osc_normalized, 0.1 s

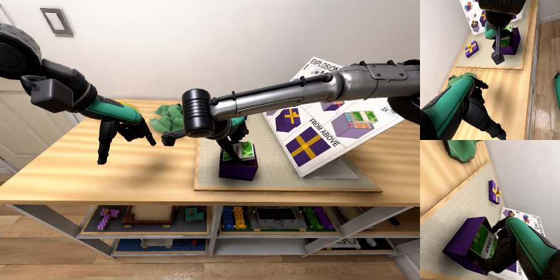R 496 -146 85, -14 -54 -83, 97 -25 0, 40, tips 15 8 124, 15 82 125, 6 45 63, -10 42 56, -22 42 51. L 481 135 127, -9 13 -99, -60 78 16, 71, tips 15 12 123, 15 -104 124, 6 -44 74, -10 -40 66, -21 -39 60. Base. Camera 214 -13 374, 75 -13 -65, -14 -99 4

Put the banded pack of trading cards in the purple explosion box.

[0.002, 0.001, -0.052, 0.078, -0.016, -0.001, 0.49, 0.000, 0.000, 0.000, 0.000, 0.000, 0.000, 0.000, 0.000, 0.000, 0.000, 0.000, 0.000, 0.000, 0.000, 0.000, 0.000, 0.000, 0.000, 0.000, 0.000, 0.000, -0.49, 0.000, 0.000, 0.000, 0.000, 0.000, 0.000, 0.000, 0.000, 0.000, 0.000, 0.000, 0.000, 0.000, 0.000, 0.000, 0.000, 0.000, 0.000]
